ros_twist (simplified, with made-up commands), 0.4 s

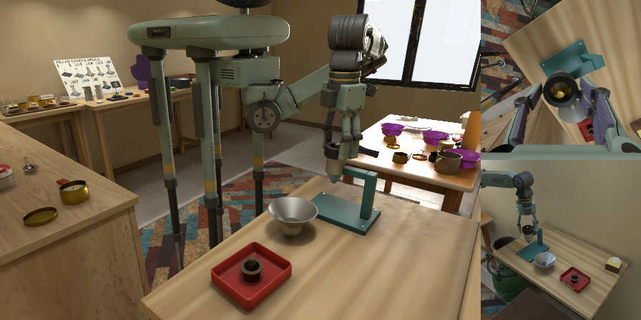R 553 -147 172, 0 0 -100, 87 -49 0, 65. Camera 814 -797 417, -60 70 -38, 76 65 -2

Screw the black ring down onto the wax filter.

twist: {linear: {x: 0.001, y: 0.000, z: 0.001}, angular: {x: 0.00, y: 0.00, z: 0.64}}
gripper: {position: 0.044}
